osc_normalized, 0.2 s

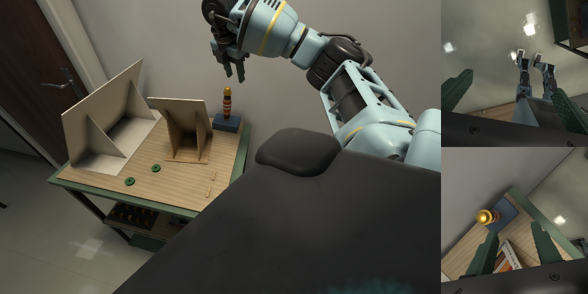R 495 -521 290, 0 -35 -94, -100 4 -1, 45. L 260 240 389, 0 0 -100, 0 -100 0, 110. Base. Head -46 46. Camera 115 -58 556, 49 -50 -71, -72 -70 0

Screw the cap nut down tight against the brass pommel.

[-0.012, 0.007, -0.001, 0.000, 0.000, 0.000, 0.17, 0.000, 0.000, 0.000, 0.000, 0.000, 0.000, -1.00, 0.000, 0.000, 0.000, 0.000, 0.000]
